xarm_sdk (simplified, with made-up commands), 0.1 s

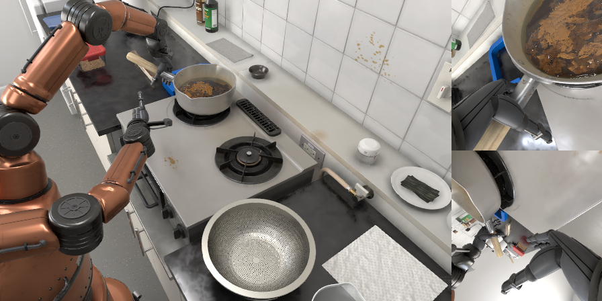R 208 493 991, -37 83 42, -26 34 -90, 81, tips 13 -10 103, 18 89 104, 3 90 105, -11 90 102. L 182 707 930, -22 -43 -88, -21 -86 47, 81, tips 13 10 103, 18 -89 104, 3 -89 105, -11 -90 102. Camera 685 -335 1645, -17 71 -68, 97 24 0
right.set_servo_cartesian([207.6, 493.0, 990.7, -65.2, 5.5, 26.5])
right.set_gripper_position(850)
right.move_thumb(12.5, -10.3, 103.3)
right.move_index(17.7, 89.0, 104.3)
right.move_middle(3.3, 89.6, 105.3)
right.move_ring(-10.5, 89.9, 102.2)
left.set_servo_cartesian([182.0, 707.2, 929.7, 151.6, 5.6, -16.6])
left.set_gripper_position(850)
left.move_thumb(12.6, 10.3, 103.3)
left.move_index(17.7, -89.0, 104.3)
left.move_middle(3.3, -89.5, 105.3)
left.move_ring(-10.6, -90.1, 102.1)

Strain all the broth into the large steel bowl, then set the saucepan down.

right.set_servo_cartesian([207.5, 492.9, 990.8, -65.2, 5.5, 26.5])
left.set_servo_cartesian([179.1, 701.1, 917.5, 151.6, 5.6, -16.6])
